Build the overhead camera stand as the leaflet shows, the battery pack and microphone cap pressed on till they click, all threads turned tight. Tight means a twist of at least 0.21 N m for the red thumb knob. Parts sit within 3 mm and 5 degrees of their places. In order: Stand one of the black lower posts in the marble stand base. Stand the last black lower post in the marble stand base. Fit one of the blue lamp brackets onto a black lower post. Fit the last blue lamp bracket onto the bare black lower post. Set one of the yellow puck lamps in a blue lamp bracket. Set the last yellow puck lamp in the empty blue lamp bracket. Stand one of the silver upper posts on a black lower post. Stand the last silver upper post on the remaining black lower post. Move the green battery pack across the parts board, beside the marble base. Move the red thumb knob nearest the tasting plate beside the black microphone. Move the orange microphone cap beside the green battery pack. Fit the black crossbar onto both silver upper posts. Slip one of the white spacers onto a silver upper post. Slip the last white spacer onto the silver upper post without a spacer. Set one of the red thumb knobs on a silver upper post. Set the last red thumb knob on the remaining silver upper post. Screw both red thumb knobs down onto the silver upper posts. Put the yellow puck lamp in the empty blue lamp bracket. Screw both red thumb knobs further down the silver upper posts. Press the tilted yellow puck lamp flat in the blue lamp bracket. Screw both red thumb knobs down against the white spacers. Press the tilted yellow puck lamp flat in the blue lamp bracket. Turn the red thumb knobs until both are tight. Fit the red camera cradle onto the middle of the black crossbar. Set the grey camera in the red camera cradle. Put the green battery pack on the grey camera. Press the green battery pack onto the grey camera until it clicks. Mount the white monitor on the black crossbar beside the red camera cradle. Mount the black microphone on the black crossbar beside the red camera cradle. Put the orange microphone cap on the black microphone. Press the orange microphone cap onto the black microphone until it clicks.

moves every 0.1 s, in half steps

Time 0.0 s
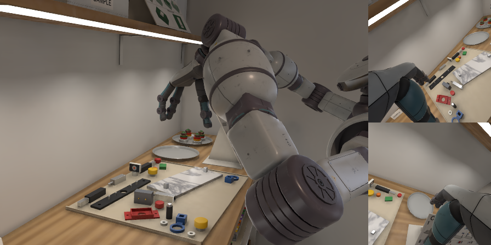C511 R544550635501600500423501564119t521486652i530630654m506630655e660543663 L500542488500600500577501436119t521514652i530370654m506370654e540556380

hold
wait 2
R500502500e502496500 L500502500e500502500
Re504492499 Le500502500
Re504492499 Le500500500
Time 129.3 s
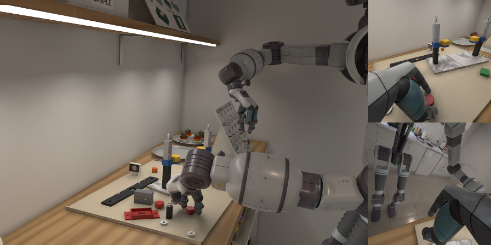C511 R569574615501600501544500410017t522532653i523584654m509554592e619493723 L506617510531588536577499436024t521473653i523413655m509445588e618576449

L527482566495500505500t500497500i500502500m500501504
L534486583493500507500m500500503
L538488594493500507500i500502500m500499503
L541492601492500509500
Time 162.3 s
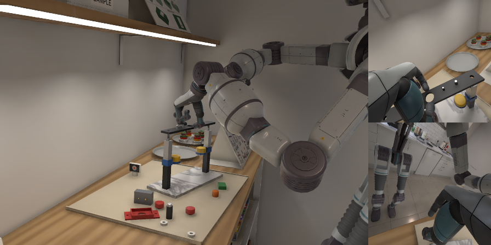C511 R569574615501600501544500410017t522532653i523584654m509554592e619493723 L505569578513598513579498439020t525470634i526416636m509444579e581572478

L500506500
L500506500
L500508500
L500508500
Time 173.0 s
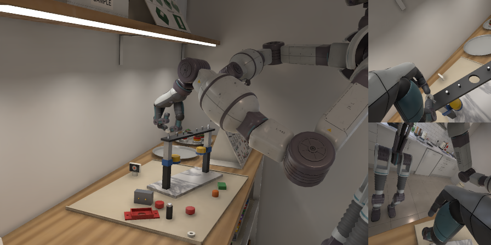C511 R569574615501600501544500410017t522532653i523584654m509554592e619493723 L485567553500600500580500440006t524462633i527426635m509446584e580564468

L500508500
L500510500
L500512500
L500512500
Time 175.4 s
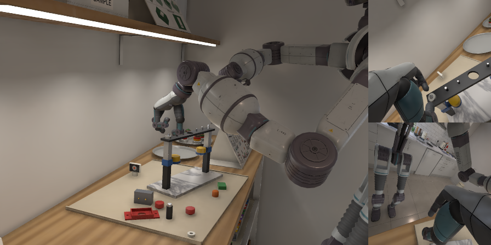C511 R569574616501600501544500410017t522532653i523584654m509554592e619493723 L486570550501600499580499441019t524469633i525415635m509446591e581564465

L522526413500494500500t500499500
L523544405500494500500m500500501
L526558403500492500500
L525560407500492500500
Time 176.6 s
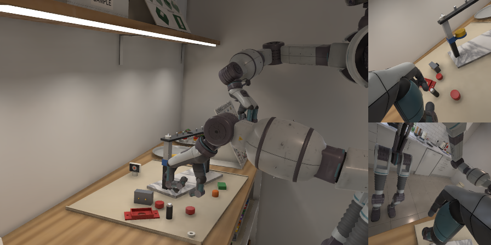C511 R569574615501600501544500410017t522532653i523584654m509554592e619493723 L500603492499600500588501453018t524468633i525415635m509446593e626561432

L523556417500494500500
L521548427500494502500
L516538444
L511526463498498500500
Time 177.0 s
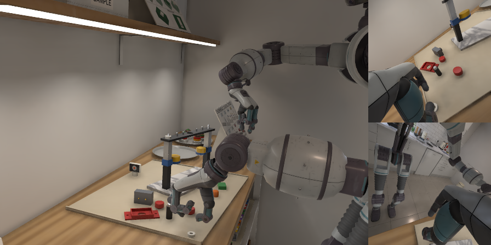C511 R569574615501600501544500410017t522532653i523584654m509554592e619493723 L505613477498600500590502456018t524468633i525415635m509446593e636561430

L503512482
hold
hold
hold
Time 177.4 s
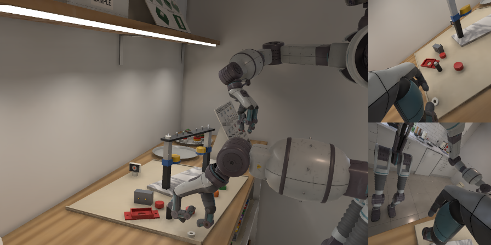C511 R569574616501600501544500410017t522532653i523584654m509554592e619493723 L505615475499600500590501457018t524468633i525415635m509446593e637561429

L502512500
L502522500
L502532500
L500532502
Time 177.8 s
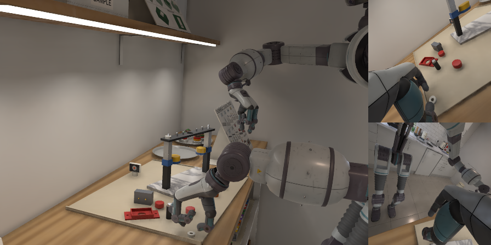C511 R569574615501600501544500410017t522532653i523584654m509554592e619493723 L505619475499600499590501457018t524468633i525415635m509446593e638562430

L500532500
L500524500
L500512500
hold
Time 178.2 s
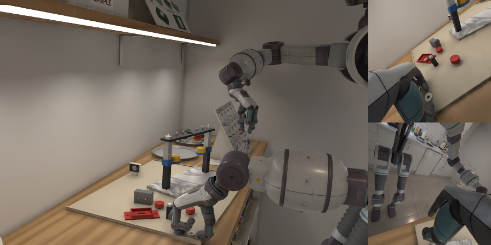C511 R569574615501600501544500410017t522532653i523584654m509554592e619493723 L505624475499600500590501457018t524468633i525415635m509446593e638564432

hold
Lt500497500i500503500
Lt500495500i500505501
hold
Li500505500
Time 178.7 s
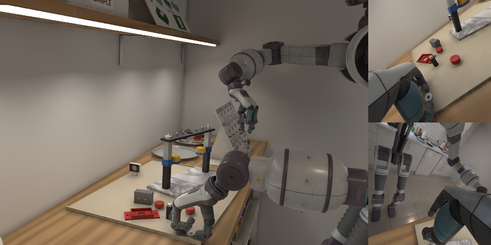C511 R569574616501600501544500410017t522532653i523584654m509554592e619493723 L505623475499600500590501457012t524465634i526418636m509446593e638564432

Li501506500
Lt500499500i501506500
L500502500t500498500i501505500
Lt500500499i500502500
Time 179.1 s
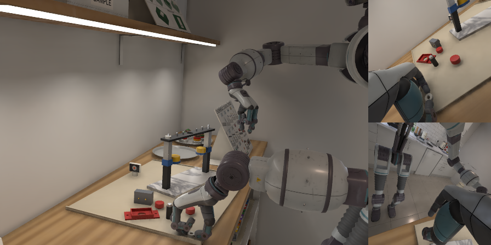C511 R569574615501600501544500410017t522532653i523584654m509554592e619493723 L505623475499600500590501457008t524463634i527424636m509446593e638564432

Li500502499m500500499
Lt500498498i500503498m500500496
L500494500
L500480500t501496499i501503499m500500496
L500468500m500500496
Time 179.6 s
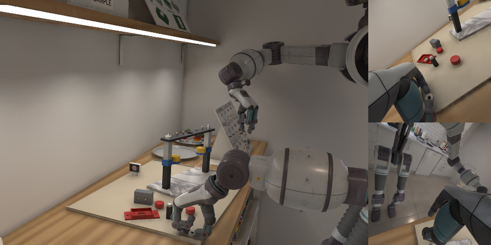C511 R569574615501600501544500410017t522532653i523584654m509554592e619493723 L505622475499600499590501457006t524462632i527426634m509446588e638564431

L500464500i500503500m500500496e501494496
L500470500m500500496e500496498
L500484500500498500500t500497499m500500496e500498498
Lt500496499i501504499
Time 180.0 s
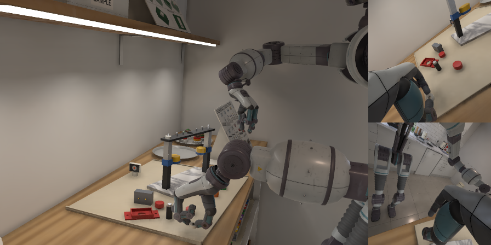C511 R569574616501600501544500410017t522532653i523584654m509554592e619493723 L505616475499600499590501457006t525462633i527427635m509446583e638563430

Lm500499498
hold
hold
L500486500
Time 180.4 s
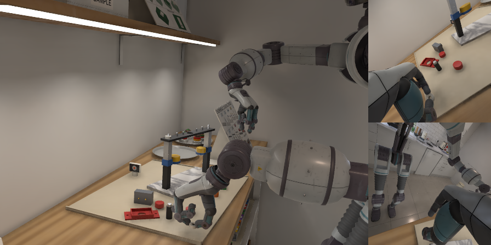C511 R569574615501600501544500410017t522532653i523584654m509554592e619493723 L505616475499600499591501458006t524462633i527427636m509445581e638563430

L498466500
L498440500
L501424504
L504410521500502500500
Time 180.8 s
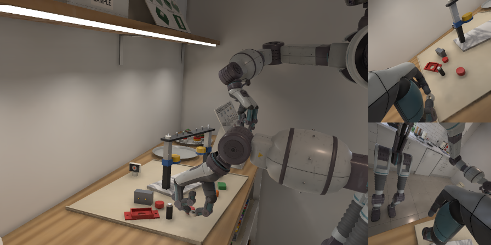C511 R569574615501600501544500410017t522532653i523584654m509554592e619493723 L505605475499600499591501458006t524462633i527427636m509445581e637558428

L505406540500502498500
L507414562500504498500
L510428581500504498500
L512444594501506496500
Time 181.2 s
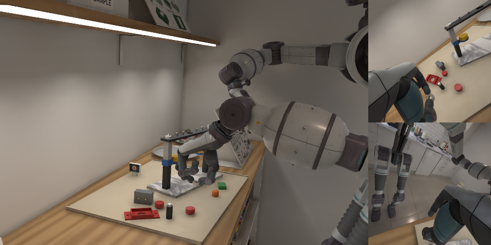C511 R569574615501600501544500410017t522532653i523584654m509554592e619493723 L507587488499600499590500455006t524462633i527427636m509445581e631553425

L512454600501506496500
L513464606501506496500
L515470608503506496500
L515476608502506498500e444514530
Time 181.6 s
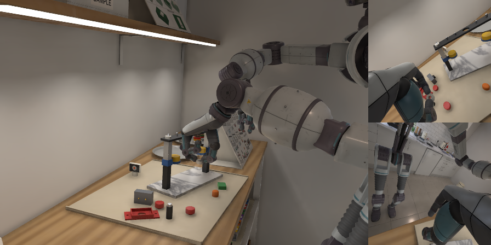C511 R569574615501600501544500410017t522532653i523584654m509554592e619493723 L511579509502600499588498452006t524462633i527427636m509445581e619550427

L515480610502506498500e442526540
L516482613502506498500e438532550
L515480610500506498500e437534558
L515482610501506496500e437538566
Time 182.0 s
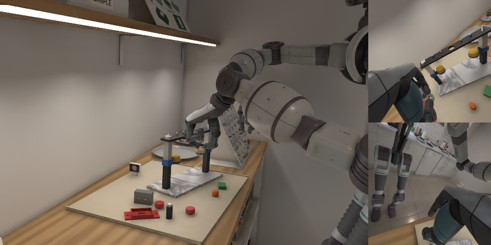C511 R569574615501600501544500410017t522532653i523584654m509554592e619493723 L514575532503600499586497448006t524462633i527427636m509445581e606556437

L515482610503506496500e436538572
L517484611503506496500e437540576
L517484611500506498500e438538582
L517480611500506498500
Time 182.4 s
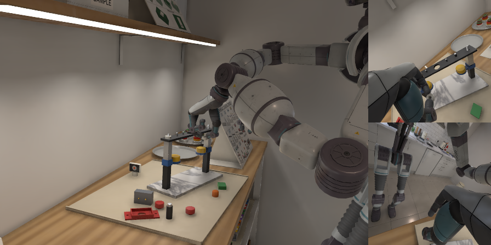C511 R569574615501600501544500410017t522532653i523584654m509554592e619493723 L517572555505600499583495445006t524462633i527427636m509445581e593564454

L517482609500506498500
L517484609501508496500
L517482609
L515484608502506498500
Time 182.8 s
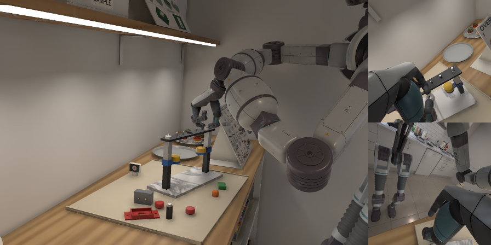C511 R569574615501600501544500410017t522532653i523584654m509554592e619492723 L521568578507600499581493441006t524462633i527427636m509445581e580569473

L516486604500506498500
L515488594500506498500
L514494582500504498500
L510504559
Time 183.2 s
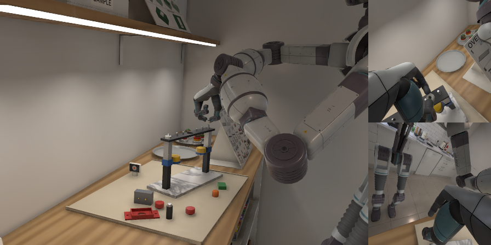C511 R569574616501600501544500410017t522532653i523584654m509554592e619492723 L524566599509600498578492438006t524462633i527427636m509445581e572570492

L505508538502502500500
L503508517
hold
hold
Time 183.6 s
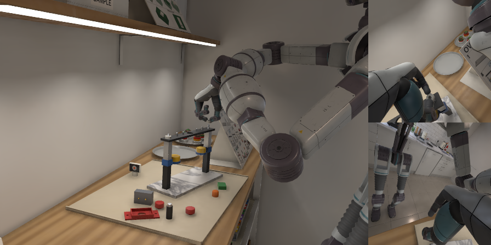C511 R569574615501600501544500410017t522532653i523584654m509554592e619493723 L525567604509600499578492437006t524462633i527427636m509445581e572572496

L500500500
hold
L498502502496500497500
L498502500492500497500
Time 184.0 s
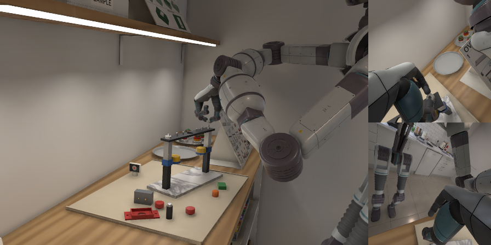C511 R569574615501600501544500410017t522532653i523584654m509554592e619493723 L525567604510599498578491438006t524462633i527427636m509445581e571571496

L498502502490500498500
L498502502492500499500
L498500500494500499500
hold
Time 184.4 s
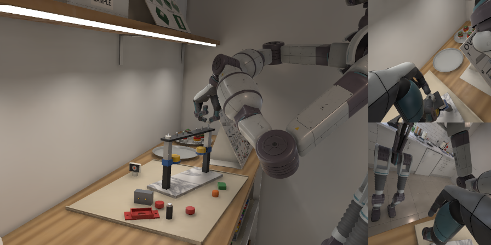C511 R569574616501600501544500410017t522532653i523584654m509554592e619492723 L524568604511599492578487438006t524462633i527427636m509445581e569570498

hold
hold
L500502502
L500506502i500504497
L500510500
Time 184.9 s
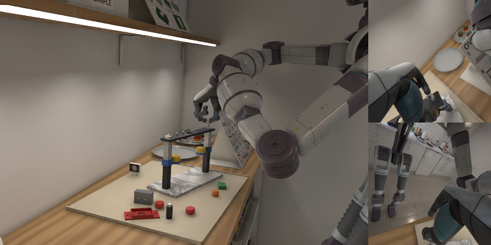C511 R569574615501600501544500410017t522532653i523584654m509554592e619492723 L524568604511599492578487438006t524462633i527427635m509445581e569570499

L500510500
L500510500
L502510500
L502508500
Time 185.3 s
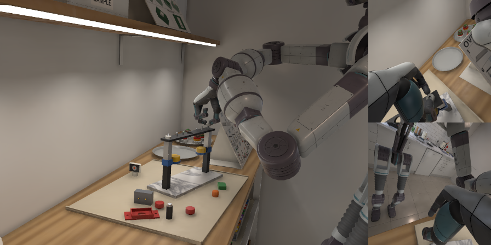C511 R569574615501600501544500410017t522532653i523584654m509554592e619493723 L525571604511599492577486438006t524462633i527427635m509445581e570571498

hold
L498500500
hold
L500502500
L500510500
L500516500498500498500
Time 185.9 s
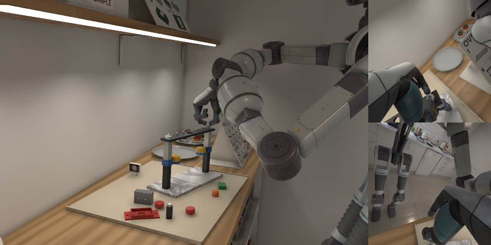C511 R569574615501600501544500410017t522532653i523584654m509554592e619492723 L524572604511599492577487438006t524462633i527427635m509445581e571571498

L500512500
L500504500
hold
hold
L500502500t500497499i500503499
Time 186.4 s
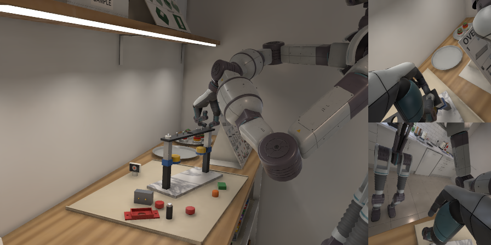C511 R569574615501600501544500410017t522532653i523584654m509554592e619492723 L525573604512599492577485438006t524462633i527427635m509445581e571571498

L500504500t500499500i500501500
Lt500501500i500499500
hold
Lt500502500i500499500
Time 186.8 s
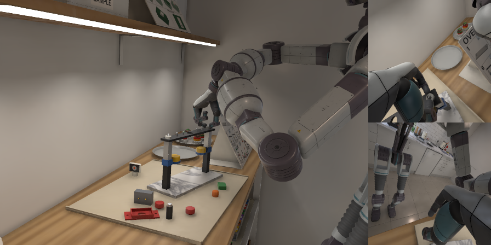C511 R569574615501600501544500410017t522532653i523584654m509554592e619493723 L525574604512599492577485438007t524463633i527426635m509445581e571572498

Lt500502500i500498500
Lt500504500i499496500
Lt500506500i498490500m500501503
Li498487500m500501507
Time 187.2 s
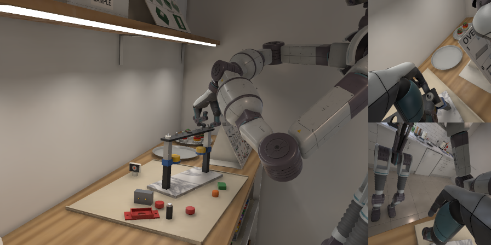C511 R569574615501600501544500410017t522532653i523584654m509554592e619493723 L525574604512599492577485438015t524468633i526420635m509445583e571572498

Lt500502500i498488500m500500508
Li499492500m500500507
Lm500500505
Li500503501
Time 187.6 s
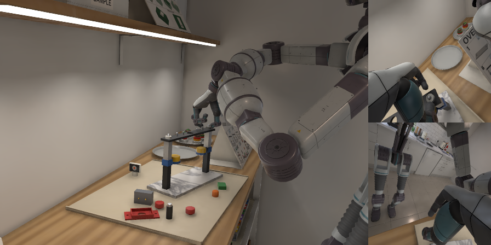C511 R569574615501600501544500410017t522532653i523584654m509554592e619493723 L525574604512599492577485438021t524469633i525410635m509446592e571572498

Li501505501
hold
Li500502500
Le490486490
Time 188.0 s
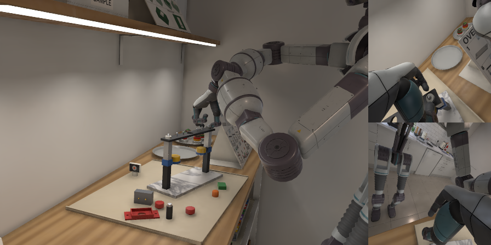C511 R569574615501600501544500410017t522532653i523584654m509554592e619492723 L525574604512599492577485438018t524469633i525415636m509446592e571572498

L500500502e476462473
Le468446462
Le469440460
L500502500500500498500e470440462
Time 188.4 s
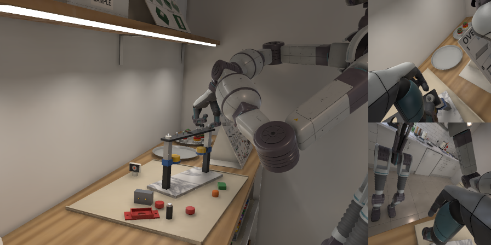C511 R569574615501600501544500410017t522532653i523584654m509554592e619493723 L525574604512599491577485439018t524469633i525415635m509446592e565562491

Le472440466
Le480454474
hold
hold
